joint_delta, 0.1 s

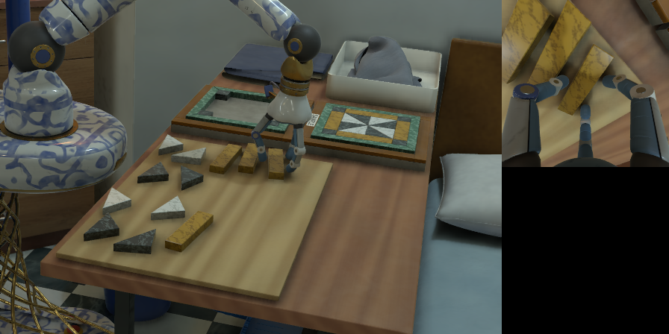R joints -39 51 -46 86 37 65 -27, 562 95 35, -8 -1 -100, 97 22 -8, 59, tips 0 -37 147, 32 19 147, -33 19 147. Torso joints 467. Base. Camera 831 -1498 723, -19 90 -40, 97 24 7

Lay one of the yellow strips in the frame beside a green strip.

R503506505499503494499499t500500500i500500500m500500500 B500500500
